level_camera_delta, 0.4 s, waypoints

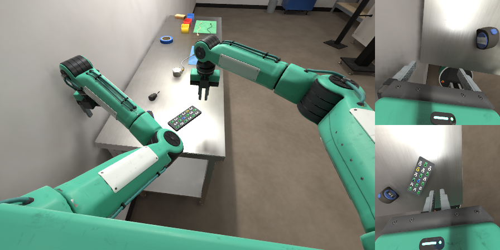R 68 462 551, 0 100 -1, 99 0 -12, 14. L -350 491 468, 0 100 0, 99 0 -12, 110. Camera 1475, 0 76 65, 100 0 0

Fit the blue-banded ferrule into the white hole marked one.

R408567521501500500500 L499500500500500500500
